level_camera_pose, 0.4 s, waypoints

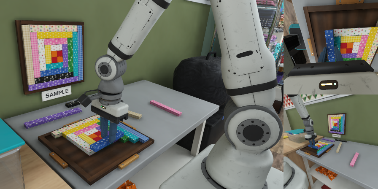R -70 376 567, 0 100 0, -80 0 61, 24. Base. Camera 434, 4 37 93, 100 -9 0
R483594392500600500420500561024 B500500500

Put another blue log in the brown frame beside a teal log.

R483596390500600500423500564018
